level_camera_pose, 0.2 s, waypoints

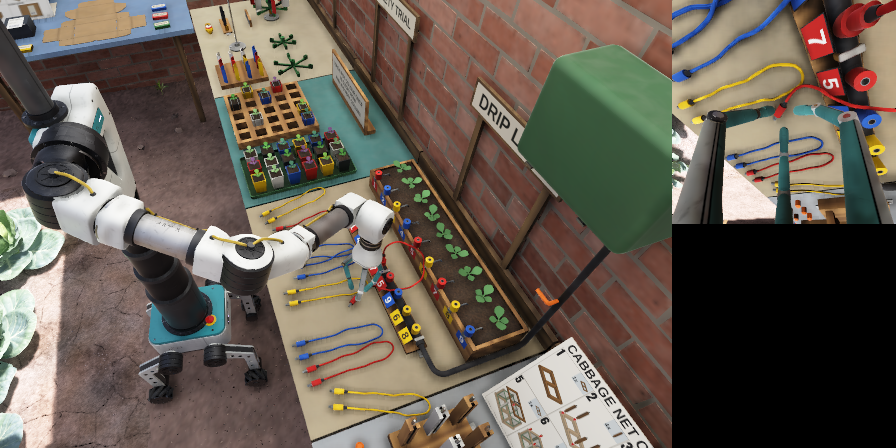R 57 1106 610, -13 98 -16, 79 0 -61, 33, tips 0 -23 200, 20 12 199, -20 12 199. Base. Camera 1156, -1 79 62, 100 1 0
R514776402487598484579500439033t500500500i500500500m500500500 B500500500

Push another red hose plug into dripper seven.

R514777402488598484579500439034i500500501
